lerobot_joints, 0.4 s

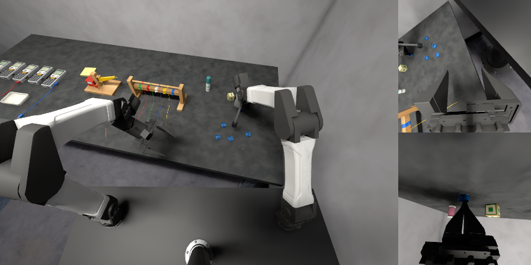R joints 14 44 85 18 117 33, 589 -225 23, 59 -32 -74, 46 89 -2, 0. L joints 9 3 121 55 49 67, 291 119 160, -9 -65 -76, -85 44 -28, 75. Camera 22 1 691, 52 1 -85, 1 -100 0
{"right_j1.pos": 14.0, "right_j2.pos": 44.3, "right_j3.pos": 84.8, "right_j4.pos": 17.5, "right_j5.pos": 116.9, "right_j6.pos": 33.0, "right_grip.pos": 0, "left_j1.pos": 9.1, "left_j2.pos": 2.9, "left_j3.pos": 121.1, "left_j4.pos": 54.7, "left_j5.pos": 49.1, "left_j6.pos": 66.9, "left_grip.pos": 100}

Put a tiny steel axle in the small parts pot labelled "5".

{"right_j1.pos": 14.0, "right_j2.pos": 45.0, "right_j3.pos": 85.2, "right_j4.pos": 16.2, "right_j5.pos": 117.4, "right_j6.pos": 32.8, "right_grip.pos": 12, "left_j1.pos": 9.1, "left_j2.pos": 2.9, "left_j3.pos": 121.1, "left_j4.pos": 54.7, "left_j5.pos": 49.1, "left_j6.pos": 66.9, "left_grip.pos": 100}
